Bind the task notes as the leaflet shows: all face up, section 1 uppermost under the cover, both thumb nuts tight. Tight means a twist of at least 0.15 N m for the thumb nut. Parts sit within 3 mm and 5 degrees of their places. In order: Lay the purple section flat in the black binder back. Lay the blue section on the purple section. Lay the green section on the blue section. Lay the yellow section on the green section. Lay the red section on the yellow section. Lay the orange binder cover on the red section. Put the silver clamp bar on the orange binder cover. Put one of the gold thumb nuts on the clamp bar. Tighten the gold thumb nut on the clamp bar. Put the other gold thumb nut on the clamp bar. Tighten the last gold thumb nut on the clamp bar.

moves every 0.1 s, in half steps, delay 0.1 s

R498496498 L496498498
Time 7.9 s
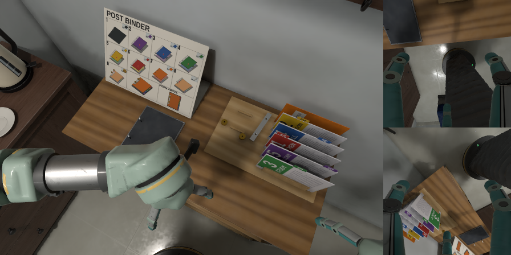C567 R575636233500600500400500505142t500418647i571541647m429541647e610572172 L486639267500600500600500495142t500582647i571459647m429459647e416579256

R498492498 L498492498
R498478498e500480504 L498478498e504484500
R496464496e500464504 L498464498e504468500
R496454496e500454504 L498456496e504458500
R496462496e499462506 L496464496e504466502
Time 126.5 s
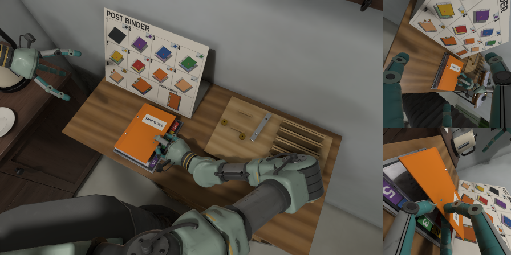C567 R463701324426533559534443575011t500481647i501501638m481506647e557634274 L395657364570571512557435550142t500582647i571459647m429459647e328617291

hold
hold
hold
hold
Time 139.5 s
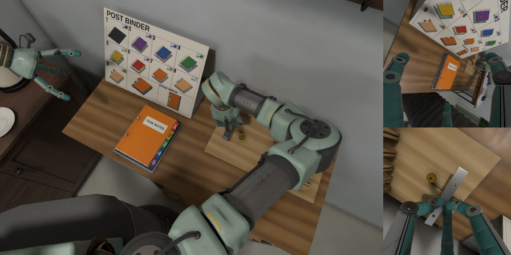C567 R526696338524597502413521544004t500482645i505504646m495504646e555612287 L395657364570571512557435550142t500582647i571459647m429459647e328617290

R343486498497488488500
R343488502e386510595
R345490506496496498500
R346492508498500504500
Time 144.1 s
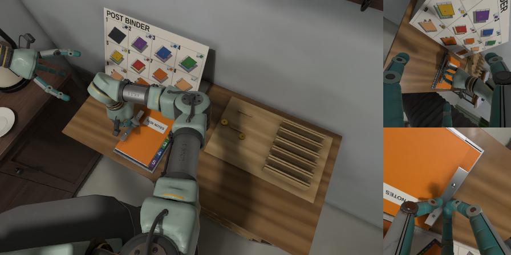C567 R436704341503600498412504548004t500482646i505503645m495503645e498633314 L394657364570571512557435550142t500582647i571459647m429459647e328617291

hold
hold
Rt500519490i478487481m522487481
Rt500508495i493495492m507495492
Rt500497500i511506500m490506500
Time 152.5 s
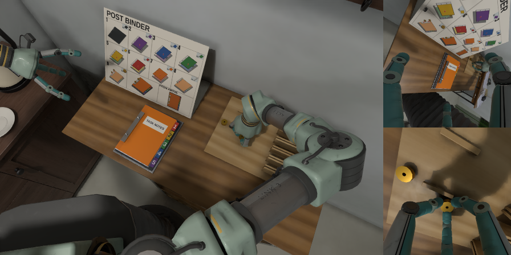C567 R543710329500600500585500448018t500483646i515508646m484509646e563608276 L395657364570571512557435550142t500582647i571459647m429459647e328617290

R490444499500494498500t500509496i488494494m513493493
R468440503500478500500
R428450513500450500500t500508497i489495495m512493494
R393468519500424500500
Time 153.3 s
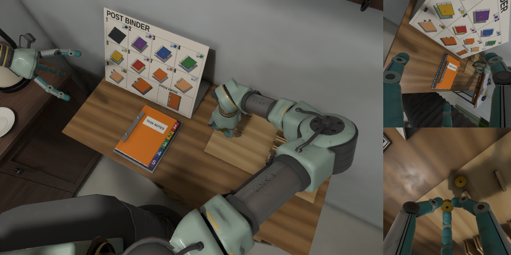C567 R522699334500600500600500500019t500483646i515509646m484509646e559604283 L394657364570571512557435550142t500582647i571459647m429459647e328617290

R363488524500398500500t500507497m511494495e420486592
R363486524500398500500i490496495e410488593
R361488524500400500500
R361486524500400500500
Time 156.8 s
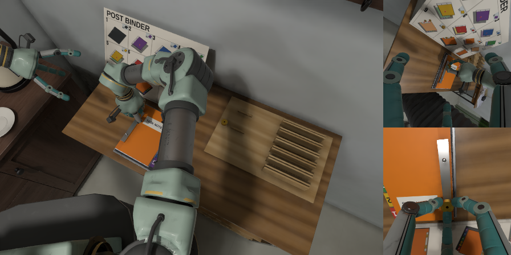C567 R443700348502600499454502589019t500483646i515509646m485509646e495604321 L394657364570571512557435550142t500582647i571459647m429459647e328617290

hold
hold
R500500496
R500502496
R500504496
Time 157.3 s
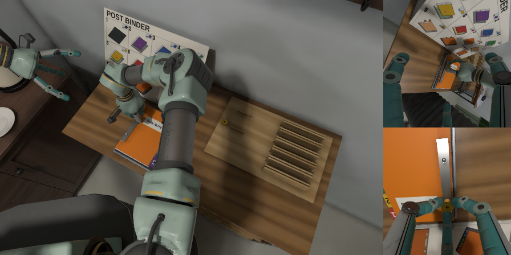C567 R443701348502600499454502589019t500483646i515509646m485509646e495604321 L394657364570571512557435550142t500582647i571459647m429459647e328617290

R502506498
hold
hold
hold
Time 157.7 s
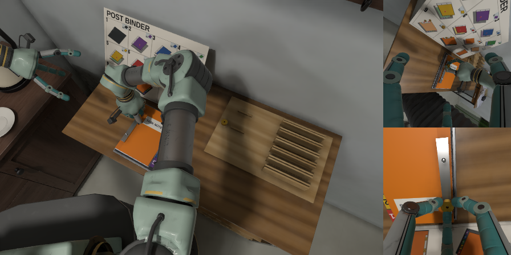C567 R443702348502600499454502589019t500483646i515509646m485509646e495605321 L394657364570571512557435550142t500582647i571459647m429459647e328617290

R502498498500544498500t499506497m510494495
R502498498500590498500t499506497i492497496
R500498496502628498500t499505498m509495496
R500498496502644498500t499505498
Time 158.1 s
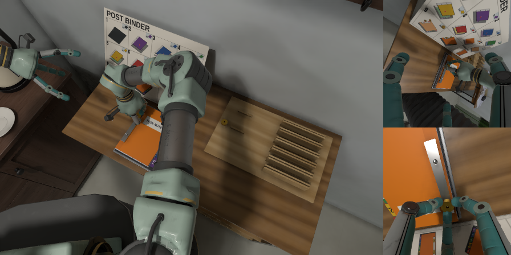C567 R443702348502600498479502598019t500483646i516509646m485509646e495605321 L394657364570571512557435550142t500582647i571459647m429459647e328617290

R502498496504648498500t499506497i491497496m510494494
R502498496504650498500m511493494
R502498496504650496500
R502498496502650496500t499507497i489497495
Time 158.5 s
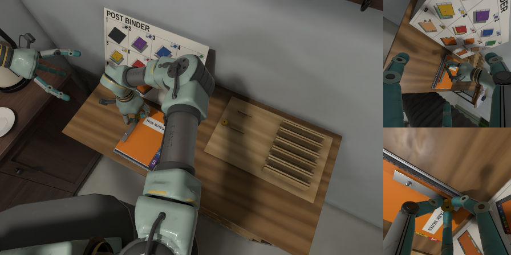C567 R443703348502600499555500584019t500483646i516509646m485509646e496608321 L394657364570571512557435550142t500582647i571459647m429459647e328617290

R502498496502650498500t499508497i487496495m512492494
R502498496502650498500i487496494
R502498496504650498500
R502498496504650496500i487497495m511492494
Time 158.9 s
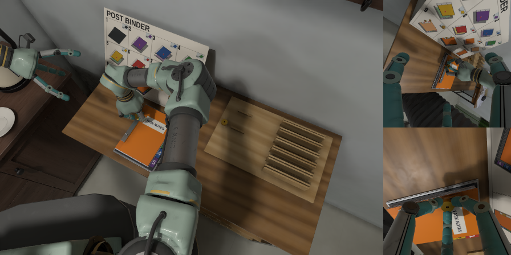C567 R443703348502600498598498518019t500483646i516509646m486509646e498611320 L394657364570571512557435550142t500582647i571459647m429459647e328617290

R502498496504650496500t499507497i488497495m510493495
R502498496502650496500
R502498496502650498500t500506497i489498495m509494495
R500498496502650498500i490498496
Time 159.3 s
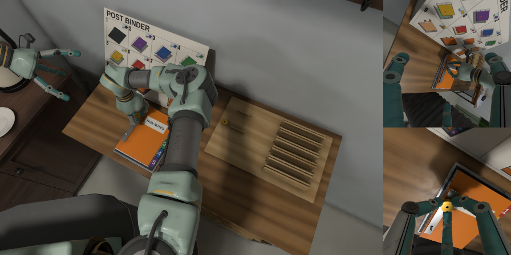C567 R443703348502600498581497441019t500483646i516509646m485509646e499614320 L394657364570571512557435550142t500582647i571459647m429459647e328617290

R500498496504650498500i490499496m508494495
R500498496504652496500i490498496m510493495
R501498494504652496500t500507497i489498495m511493494
R500498496502650498500i488497495m512493494
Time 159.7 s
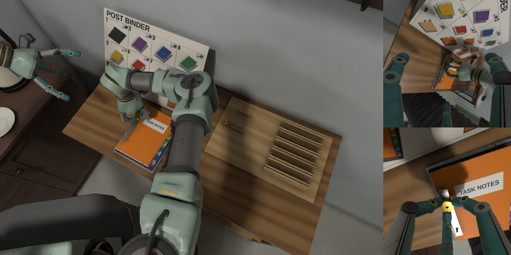C567 R443703348502600499513498401019t500482646i515509646m485509646e501619318 L394657364570571512557435550142t500582647i571459647m429459647e328617290

R500498496502650498500t500508497
R500498496502650498500
R500498496502650496500
R500498496504650496500m511493495
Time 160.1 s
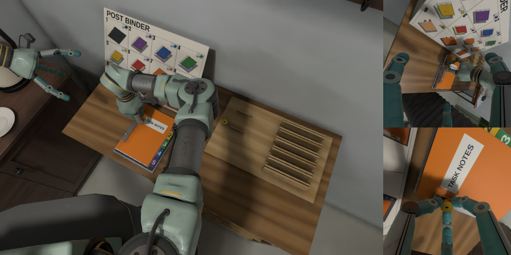C567 R443703348502600498437500422019t500483646i515509646m485509646e502623317 L394657364570571512557435550142t500582647i571459647m429459647e328617290

R500498496504650496500
R500498496504650498500t499507497i490498496m510494495
R500498498504650498500t499506497i491498496
R500498498502650498500m510495495
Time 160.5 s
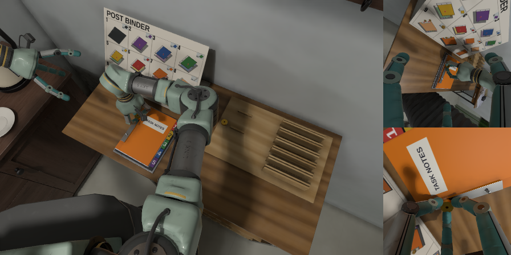C567 R443703348502600499402502482019t500483646i514509646m484508646e502629315 L394657364570571512557435550142t500582647i571459647m429459647e328617290

R500498498502650498500
R500498498502644498500
R500498498502606498500
R500496498502562498500i490497495m511494494
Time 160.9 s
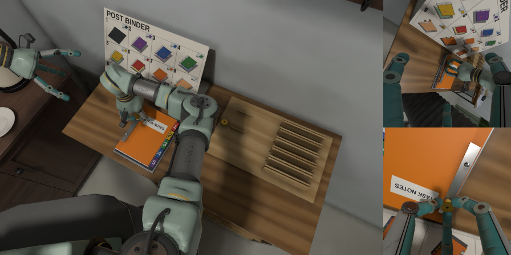C567 R443703348502600498419503559019t500483646i515509646m484509646e502634313 L394657364570571512557435550142t500582647i571459647m429459647e328617290

hold
Rt499507497m512493494
Rt499508497i489496495m513493493
Rt499508497i488496495m513492493
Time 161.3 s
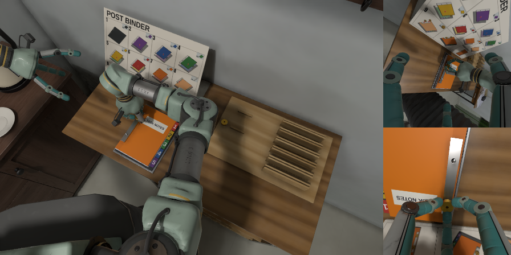C567 R443703348502600498438503578020t500482646i515509646m484509646e501636312 L394657364570571512557435550142t500582647i571459647m429459647e328617290

Rt500506497i491497496m510494495
Rt500502499i497499499m503498499
Rt500499500i501500500m499500500
Rt500498500i502501500m498501500
Rt500497500i503502500m497502500
Rt500497500
Ri502502500
R502498496t500498500i502501500m498501500
Rt500498500i502501500m498501500
hold
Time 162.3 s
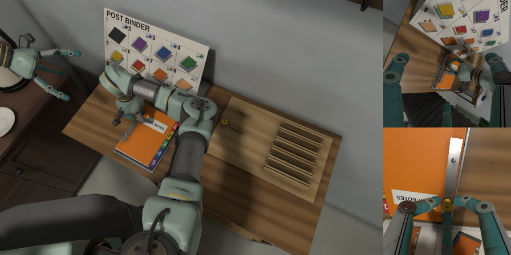C567 R443703348502600498438503578028t500478646i519511646m481511646e501636312 L394657364570571512557435550142t500582647i571459647m429459647e328617290

R500498498500492500500
R500498498500454502500t500499500i501500500
R500496498498412502500
R502496498498376502500
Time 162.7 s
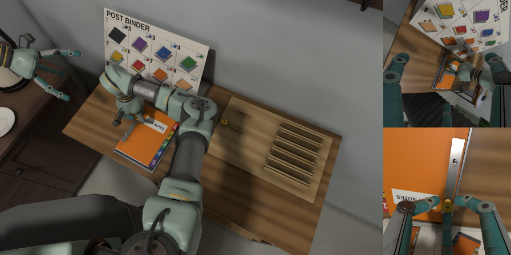C567 R443703348502600498436503577031t500476646i520512646m479512646e501636312 L394657364570571512557435550142t500582647i571459647m429459647e328617290

R502496498498360502500
R502496498498352502500
R502496498496350502500
R502496498496350502500
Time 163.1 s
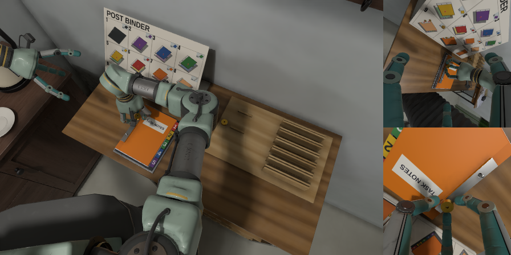C567 R443703348502600499401502514032t500476646i521512646m479512646e502631314 L394657364570571512557435550142t500582647i571459647m429459647e328617290

R502496500496350504500
R502496498496350504500
R502496498496350504500
R500496498498350502500
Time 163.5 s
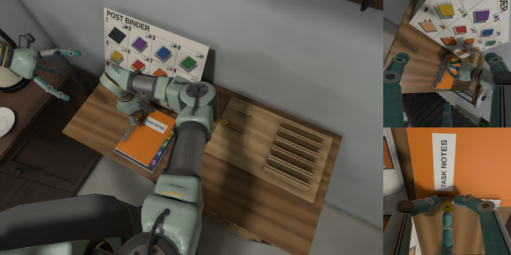C567 R443703348502600498422501438032t500476646i521512646m479512646e502625316 L394657364570571512557435550142t500582647i571459647m429459647e328617290

R500498498498350502500
R500498498498350504500
R502498498496352504500
R502496498496352504500
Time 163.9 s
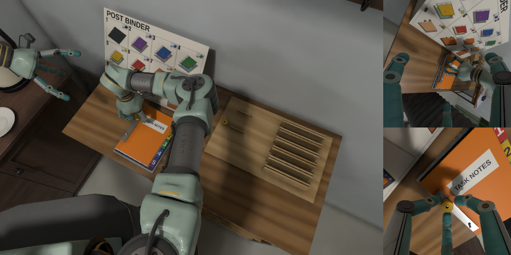C567 R443703348502600498491499400032t500476646i521512646m479512646e501620318 L394657364570571512557435550142t500582647i571459647m429459647e328617290

R502496498498350502500
R500496496498350502500
R500496496498350502500
R500498496496350504500
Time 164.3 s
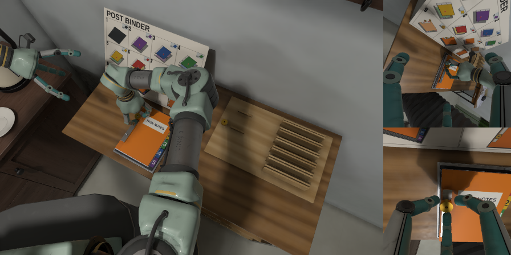C567 R443702349502600498566497425032t500476646i521512646m479512646e500615319 L394657364570571512557435550142t500582647i571459647m429459647e328617290

R500498498496350504500
R502498498498350504500
R502496498498350504500
R502496498498350502500
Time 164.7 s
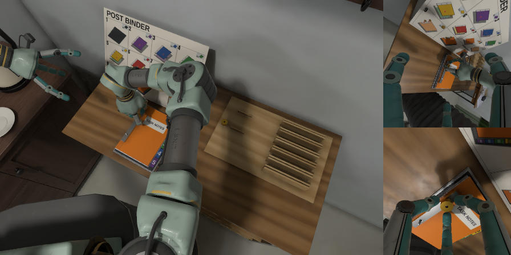C567 R443703348502600498600498496032t500476646i521512646m479512646e498612320 L394657364570571512557435550142t500582647i571459647m429459647e328617290

R500496496498350502500
R500496498498350502500
R500496496496350502500
R502498498496350502500
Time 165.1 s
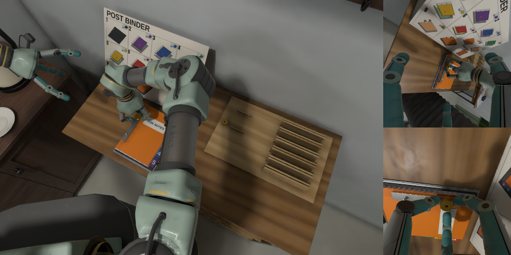C567 R443702349502600499579499562032t500476646i521512646m479512646e497608321 L394657364570571512557435550142t500582647i571459647m429459647e328617290

R502498498496350504500
R502498498496350504500
R502498496498358504500
R500496496498394502500
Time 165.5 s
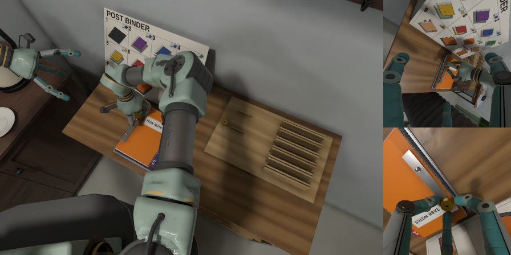C567 R443703349502600498499502600032t500476646i521512646m479512646e495605321 L394657364570571512557435550142t500582647i571459647m429459647e328617290

hold
hold
R500498498
hold
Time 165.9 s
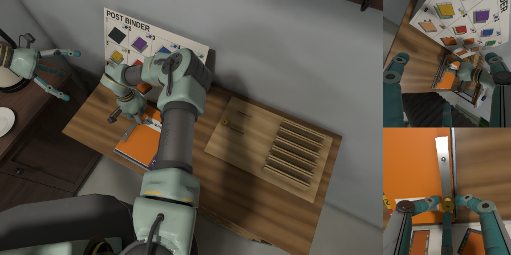C567 R443702348502600498455503589032t500476646i521512646m479512646e494604322 L394657364570571512557435550142t500582647i571459647m429459647e328617290

hold
Rt500503500i497499500m503498500
Rt500504500i497498500m504498500
Ri497498500
Rt500504500i497498500m504498500
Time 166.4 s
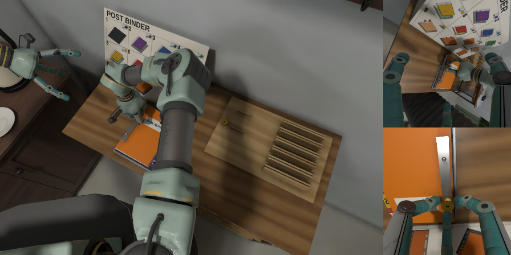C567 R443702349502600498455503589028t500478646i519511646m481511646e494604322 L394657364570571512557435550142t500582647i571459647m429459647e328617290

Rt500501499m502499499
Rt500507497i490495495m510495495
Rt500510495i486492492m514492492
Rt500508496i488493493m512493493
Rt500508497i488492494
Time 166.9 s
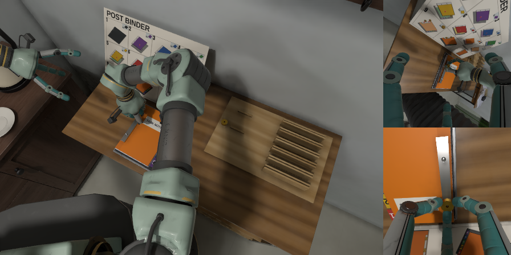C567 R443703349502600498455503589019t500483645i516510645m486508645e494604322 L394657364570571512557435550142t500582647i571459647m429459647e328617290

Rt500509496i488492493m512493493
R502496496500506500500i487492493
R502496496502544500500
R502496496502588498500
R502496496504624498500
R502496496504642498500
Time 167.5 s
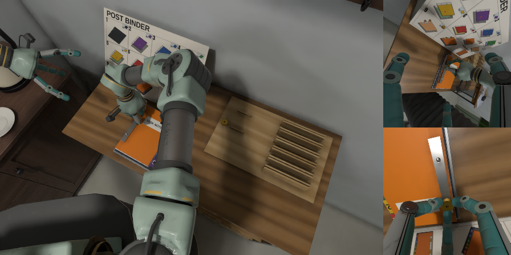C567 R443703349502600498471502596019t500483645i516509645m486509645e494605321 L394657364570571512557435550142t500582647i571459647m429459647e328617290

R502496496504648498500
R500496498502650498500t500511495i484491491m513490492
R500496498502650496500t500513494i482490490m515489491
R500496498502650496500t500514493i481490489m516488490
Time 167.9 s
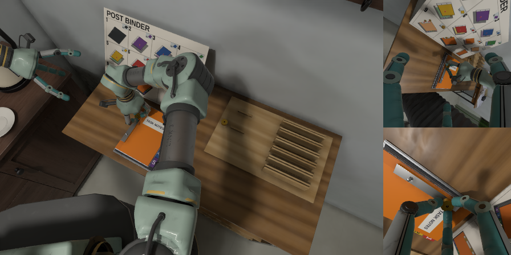C567 R443703348502600498546501589019t500483645i516509645m487509645e496607321 L394657364570571512557435550142t500582647i571459647m429459647e328617290

R500494498504650496500
R502496498504650496500i482491490
R502496498504650496500t500513493i483491490m516489490
R502496498504650498500e506530497
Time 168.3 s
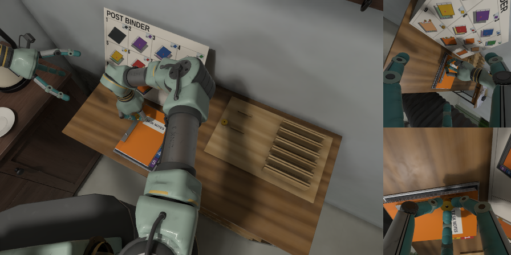C567 R443703348502600498593499537018t500483645i515509645m486508645e497610321 L394657364570571512557435550142t500582647i571459647m429459647e328617290

R502496498504650498500
R502496498504650496500
R502494498504650496500
R502494498504652496500t500514493i483490490m517488489
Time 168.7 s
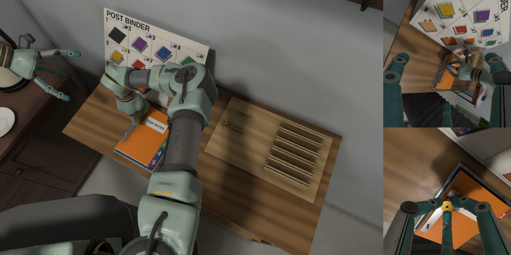C567 R443703348502600498586498450018t500483645i515509645m486508645e499614320 L394657364570571512557435550142t500582647i571459647m429459647e328617290

R502494498504652496500
R502496498504650498500
R504496498502650498500
R504494498502650498500
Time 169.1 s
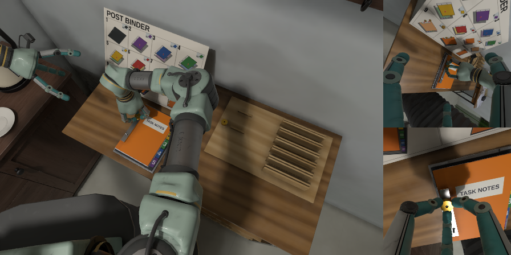C567 R443703348502600498523498403018t500483645i515509645m486508645e500618319 L394657364570571512557435550142t500582647i571459647m429459647e328617290

R504496498502650496500
R504496498502650496500
R504496498504650496500
R504494496504652496500
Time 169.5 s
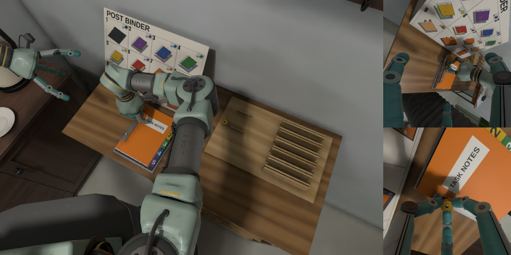C567 R443703348502600498454499411018t500483645i515509645m486508645e501622317 L394657364570571512557435550142t500582647i571459647m429459647e328617290

R504494496504652496500
R504496496502652498500t500513494i484489490m516488489
R502496496502650498500
R502496496502650498500
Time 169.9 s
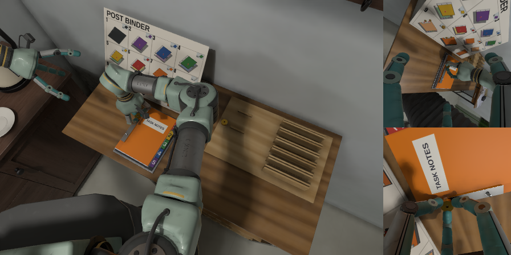C567 R443702349502600499404502472018t500483645i515509645m486508645e502627316 L394657364570571512557435550142t500582647i571459647m429459647e328617290

R502496496502650496500
R502496496502642498500
R502496496502606498500t500513494i485490491m515488491
hold
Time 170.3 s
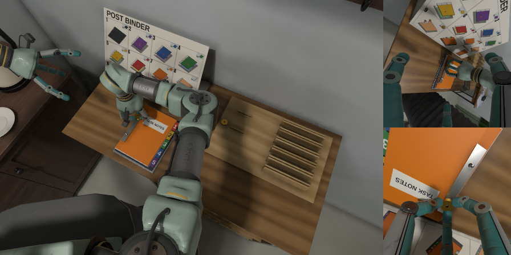C567 R443703349502600498419503559018t500483645i515509645m486508645e502633314 L394657364570571512557435550142t500582647i571459647m429459647e328617290

hold
Rt500512494m514489491
Ri486491492m513489491
hold
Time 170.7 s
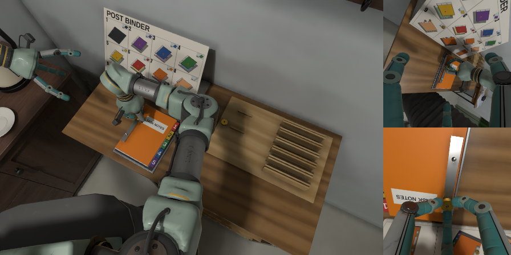C567 R443703349502600498438503578018t500483645i516509645m486508645e502635313 L394657364570571512557435550142t500582647i571459647m429459647e328617290

Rt500509496i490493495m509492494
Rt500503498i496498498m503497498
Rt500499500i501500500m499500500
Rt500498500i501501500m498501500
Rt500497500i502501500m497501500
hold
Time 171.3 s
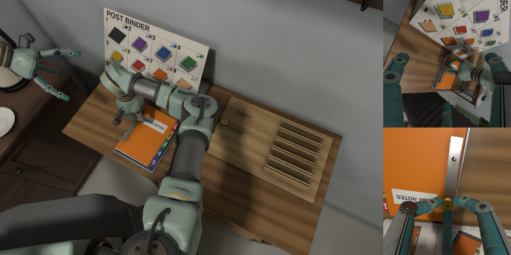C567 R443702349502600498438503578022t500481645i518510646m485510646e502635313 L394657364570571512557435550142t500582647i571459647m429459647e328617290

R500498496i501500499
hold
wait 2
R500498498500492500500t500499501i501501501m498501501
R500498498500456500500t500498501m497502501
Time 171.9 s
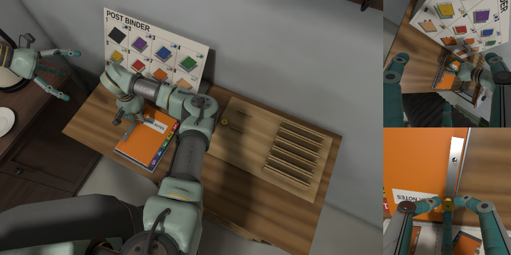C567 R443702348502600498437503578026t500479645i519511645m483510646e502635313 L394657364570571512557435550142t500582647i571459647m429459647e328617290

R500498498498412502500t500498501i502501501
R500496498498376502500t500498500m498501500
R502498496498360502500
R502496498498354504500t500499500
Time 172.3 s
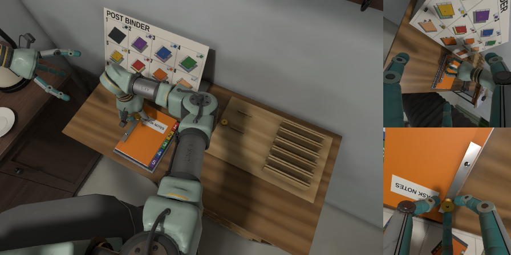C567 R443703348502600498414503551031t500477646i520512646m480512646e502632314 L394657364570571512557435550142t500582647i571459647m429459647e328617290

R502498496496350504500
R502498498496350502500
R500498498498350502500
R500498498498350502500
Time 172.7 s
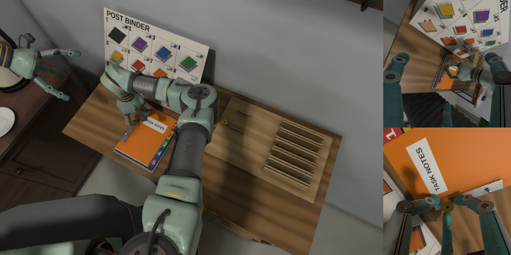C567 R443703348502600498403502474032t500476646i521512646m479512646e502627316 L394657364570571512557435550142t500582647i571459647m429459647e328617290

R500496498498350504500
R500496498496350504500
R500496496496350502500
R500496498496350502500
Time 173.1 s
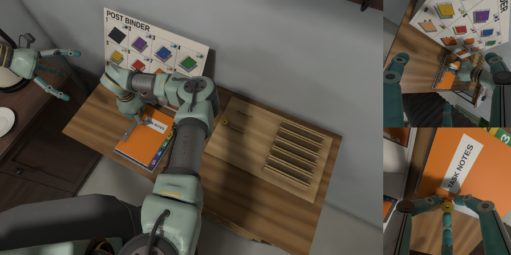C567 R443703348502600498452500412032t500476646i521512646m479512646e501622318 L394657364570571512557435550142t500582647i571459647m429459647e328617290

R502498496498350502500
R502498498498350504500
R502498498498350504500
R500496498496350504500
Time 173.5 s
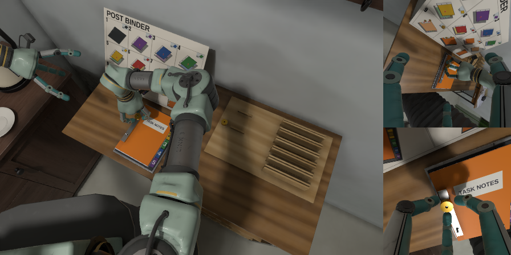C567 R443703348502600498531498405032t500476646i521512646m479512646e500617319 L394657364570571512557435550142t500582647i571459647m429459647e328617290

R500496496496350502500
R500496498498350502500
R500498498498350504500
R502498498498350504500
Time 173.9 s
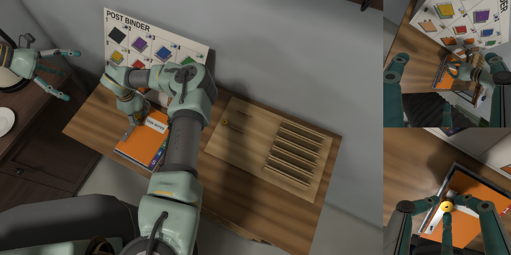C567 R443703348502600498590497457032t500476646i521512646m479512646e499613320 L394657364570571512557435550142t500582647i571459647m429459647e328617290

R502498496496350502500
R502496496498350502500
R500496498498350502500
R500496498496350504500
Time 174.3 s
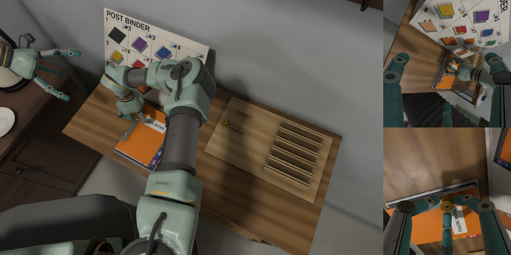C567 R443703348502600498597498526032t500476646i521512646m479512646e497609321 L394657364570571512557435550142t500582647i571459647m429459647e328617290

R502498498496350502500
R502496498496350502500
R502498496498350502500
R500496496498350504500
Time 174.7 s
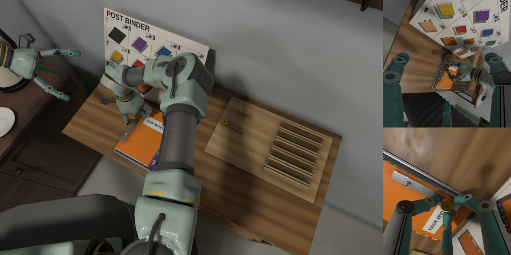C567 R443703349502600498548500588032t500476646i521512646m479512646e495607321 L394657364570571512557435550142t500582647i571459647m429459647e328617290

R500496496496358504500
R500496498498396502500
R502498498498440500500
R500498498500474500500
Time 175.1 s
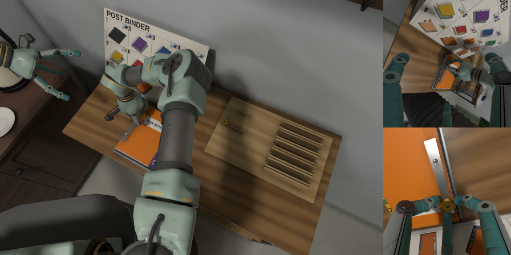C567 R443703348502600498471502596032t500476646i521512646m479512646e494604322 L394657364570571512557435550142t500582647i571459647m429459647e328617290

hold
hold
hold
Rt500503500i497498500m503498500
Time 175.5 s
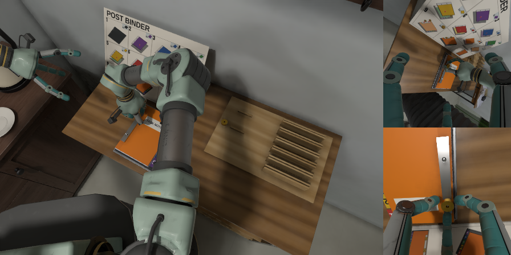C567 R443703348502600498454503589032t500476646i521512646m479512646e494604322 L394657364570571512557435550142t500582647i571459647m429459647e328617290

Rt500504500i496498500
Rt500504500i496498500m504498500
Rt500504500i496498500m504498500
Rt500502500i497498499m503498499
Rt500507497i489494495m510494495
